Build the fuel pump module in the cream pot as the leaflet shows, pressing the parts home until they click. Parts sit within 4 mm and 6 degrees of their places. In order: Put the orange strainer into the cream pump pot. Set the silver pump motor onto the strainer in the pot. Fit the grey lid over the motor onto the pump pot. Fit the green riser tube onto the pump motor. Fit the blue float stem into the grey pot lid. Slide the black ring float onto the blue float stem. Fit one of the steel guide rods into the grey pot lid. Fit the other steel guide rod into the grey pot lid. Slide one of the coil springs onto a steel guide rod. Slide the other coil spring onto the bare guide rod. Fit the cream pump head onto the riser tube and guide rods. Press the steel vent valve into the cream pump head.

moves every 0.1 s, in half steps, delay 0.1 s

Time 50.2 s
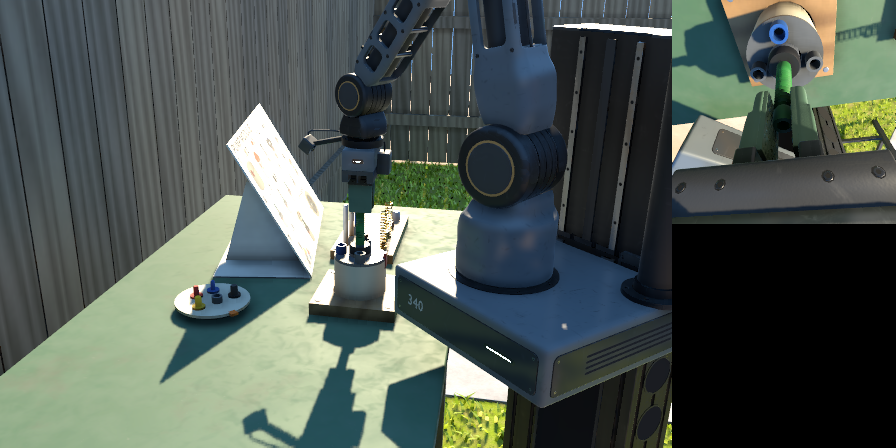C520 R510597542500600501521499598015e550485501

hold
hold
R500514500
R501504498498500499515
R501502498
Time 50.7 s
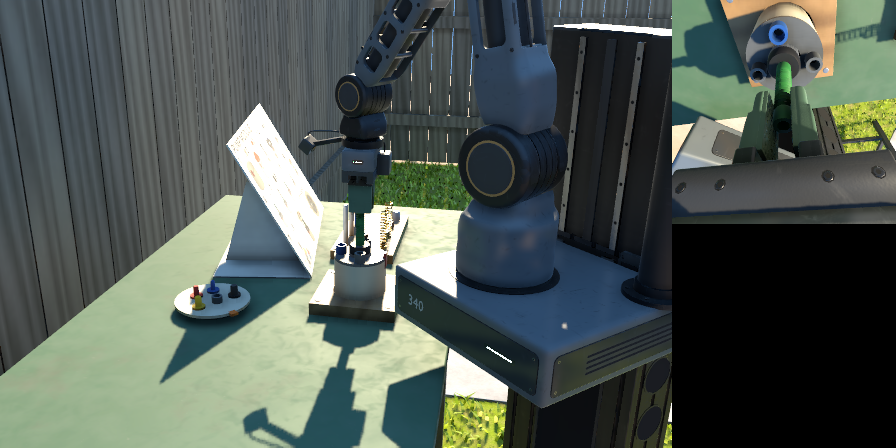C520 R510597542500600501521499598015e550485501

hold
hold
hold
hold
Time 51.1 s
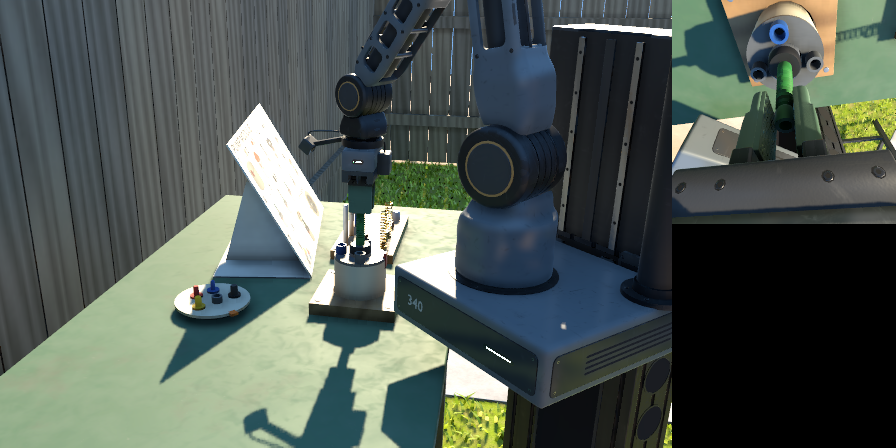C520 R510597542500600500521500598023e550485501

R501498503
R501478503
R500456504
R500444514
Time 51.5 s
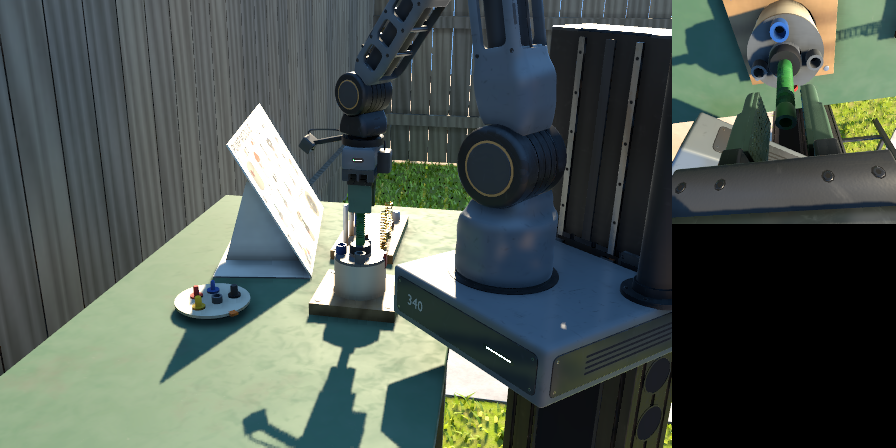C520 R510595542500600500521500598030e551485500

R501446532500504500500
R504460569500510500500
R507478604498516499500
R507504627498520499500
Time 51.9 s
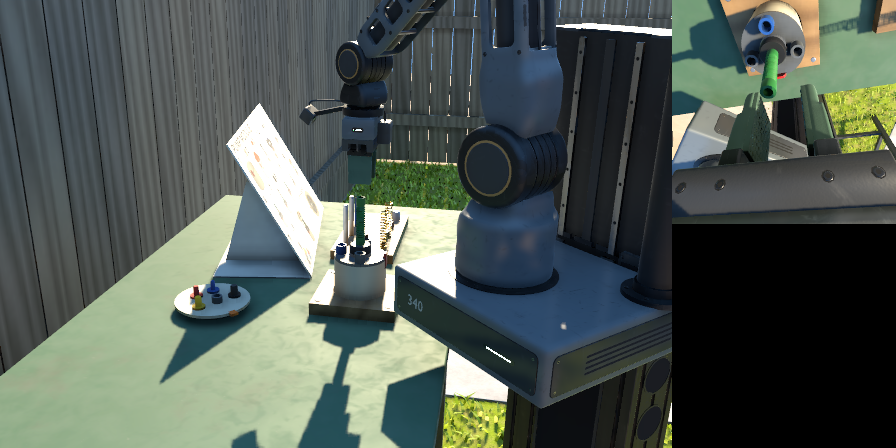C520 R511584549500600500524500597030e554484497

R505528634500522500500
R506546632501520498500
R505556629501518498500
R504562628501514498500
